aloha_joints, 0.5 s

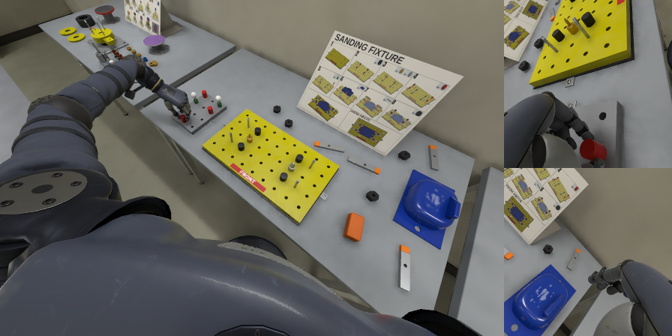R joints 82 111 -58 124 94 -73 21, 361 -469 318, 0 0 -100, 100 -8 0, 96, tips 15 -12 123, 21 106 124, 4 106 125, -13 107 122, -28 104 102. L joints 58 62 -65 50 118 -83 -100, 514 492 40, 0 0 -100, -17 98 0, 9, tips 15 -30 124, 16 -64 124, 6 -44 73, -10 -40 65, -21 -39 59. Torso joints 737. Base. Head 21 61. Camera 111 23 580, 45 17 -88, 36 -93 0
[1.014, 1.074, -1.133, 0.876, 2.062, -1.442, -1.748, 0.09, 0.015, -0.030, 0.124, 0.016, -0.064, 0.124, 0.006, -0.044, 0.073, -0.010, -0.040, 0.065, -0.021, -0.039, 0.059, 1.425, 1.944, -1.015, 2.165, 1.635, -1.275, 0.361, 1.00, 0.015, -0.012, 0.123, 0.021, 0.106, 0.124, 0.004, 0.106, 0.125, -0.013, 0.107, 0.122, -0.028, 0.104, 0.102, 0.737, 0.000, 0.000, 0.000, 0.364, 1.068]

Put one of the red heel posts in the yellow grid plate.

[1.034, 1.114, -1.119, 0.964, 2.055, -1.451, -1.680, 0.00, 0.016, -0.043, 0.120, 0.018, -0.051, 0.120, 0.006, -0.044, 0.068, -0.010, -0.041, 0.059, -0.021, -0.039, 0.054, 1.426, 1.946, -1.016, 2.165, 1.637, -1.274, 0.359, 1.00, 0.015, -0.012, 0.123, 0.021, 0.106, 0.124, 0.004, 0.106, 0.125, -0.013, 0.107, 0.122, -0.028, 0.104, 0.102, 0.737, 0.000, 0.000, 0.000, 0.364, 1.068]
